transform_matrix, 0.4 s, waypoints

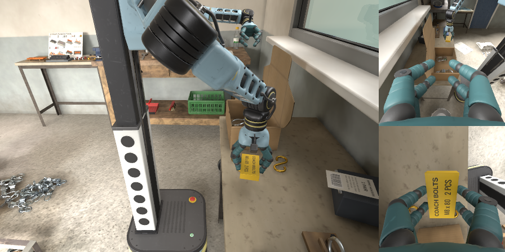R 342 -318 888, 0 0 -100, -98 22 0, 50, tips 19 -33 131, 19 33 131, -19 33 131, -19 -33 131. L 448 297 1155, -5 -90 -43, -100 5 0, 25, tips 18 21 132, 19 -21 131, -19 -20 131, -19 21 131. Base. Camera 186 -855 1327, -4 87 -49, 100 3 -4
right matrix: -0.221 -0.975 0.001 0.342 -0.975 0.221 0.001 -0.318 -0.001 -0.001 -1.000 0.888; gripper: 0.050; thumb: 0.019 -0.033 0.131; index: 0.019 0.033 0.131; middle: -0.019 0.033 0.131; ring: -0.019 -0.033 0.131
left matrix: -0.023 -0.999 -0.046 0.448 -0.425 0.051 -0.904 0.297 0.905 -0.002 -0.426 1.155; gripper: 0.025; thumb: 0.018 0.021 0.132; index: 0.019 -0.021 0.131; middle: -0.019 -0.020 0.131; ring: -0.019 0.021 0.131
base: 0.000 0.000 0.000

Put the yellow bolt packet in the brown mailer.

right matrix: -0.662 -0.749 -0.007 0.367 -0.749 0.662 -0.001 -0.215 0.006 0.004 -1.000 0.965; gripper: 0.036; thumb: 0.019 -0.027 0.130; index: 0.019 0.024 0.130; middle: -0.019 0.024 0.130; ring: -0.019 -0.024 0.130
left matrix: -0.023 -0.999 -0.046 0.448 -0.425 0.051 -0.904 0.298 0.905 -0.002 -0.425 1.155; index: 0.019 -0.021 0.132; middle: -0.019 -0.021 0.131
